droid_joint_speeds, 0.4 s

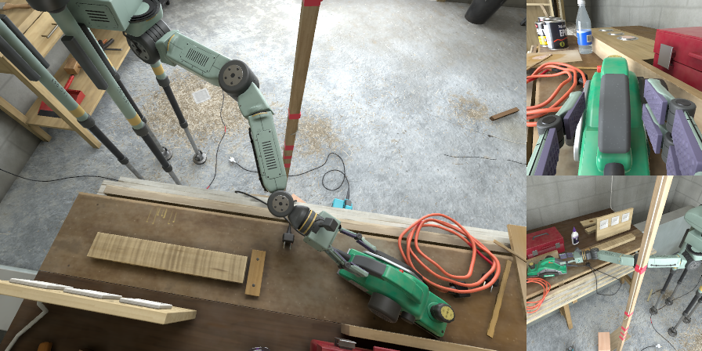R joints 21 95 118 52 -15 -44 72, 934 -564 116, 90 -40 -15, -40 -91 0, 58. Torso joints 618. Camera 707 -706 781, -7 45 -89, 99 15 0

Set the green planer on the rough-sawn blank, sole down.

[0.32, -0.23, -0.01, -0.82, -0.07, 0.42, 0.16, 0.52, 0.000]
